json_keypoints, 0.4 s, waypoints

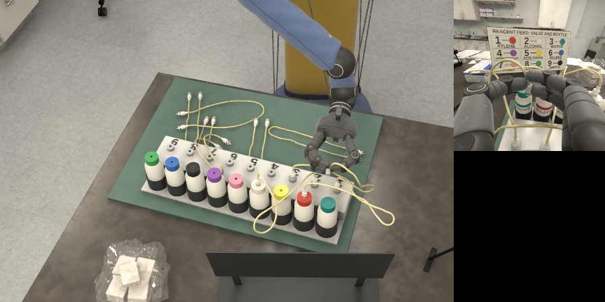R 1081 15 217, 98 -17 -14, -17 -99 -1, 0, tips 0 -14 158, 15 4 160, -15 14 160. Base. Camera 2120 -38 1548, -63 -13 -77, -10 99 -8
{"arm": {"points": [963.8, 34.7, 233.6, 1082.7, 24.6, 217.5, 1079.2, 4.6, 217.2], "thumb": [0.0, -14.1, 157.9], "index": [15.2, 3.6, 159.7], "middle": [-15.2, 13.7, 160.2]}, "base": [0.0, 0.0, 0.000]}

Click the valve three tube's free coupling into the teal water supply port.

{"arm": {"points": [1018.7, 39.2, 202.2, 1138.5, 27.7, 199.4, 1134.9, 8.3, 195.8], "thumb": [0.0, -2.2, 150.6], "index": [15.2, -6.0, 153.5], "middle": [-15.2, 1.8, 153.3]}, "base": [0.0, 0.1, 0.000]}
